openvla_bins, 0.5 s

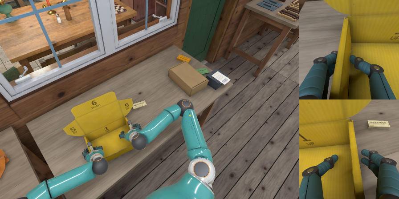R -120 177 1071, -31 -8 95, 90 -36 26, 56, tips 0 -36 145, 12 38 147, -12 38 147. L -316 275 1014, -43 -6 90, 86 -35 38, 4, tips 0 8 143, 12 -14 146, -12 -12 146. Base. Camera 1006, 4 -62 -79

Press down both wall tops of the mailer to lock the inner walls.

135 100 95 69 150 107 126 128 128 128 128 128 128 128 128 128 128 127 128 129 129 128 0 128 128 128 128 128 128 128 128 128 128 128 128
